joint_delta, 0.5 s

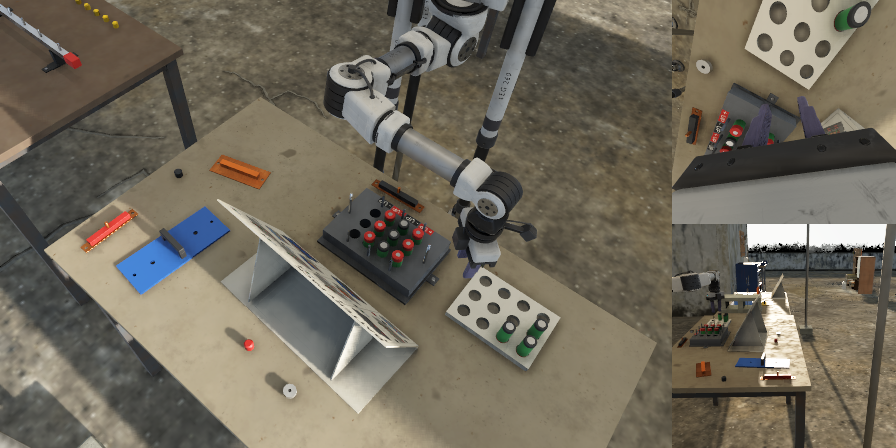R joints 25 98 -90 99 -82 89 -45, 708 218 934, 0 -1 -100, 87 50 -1, 38. Torso joints 629. Base. Camera 1340 180 1839, -54 -22 -81, -42 91 3

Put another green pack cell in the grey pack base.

R294474465242478491446500 B500500500
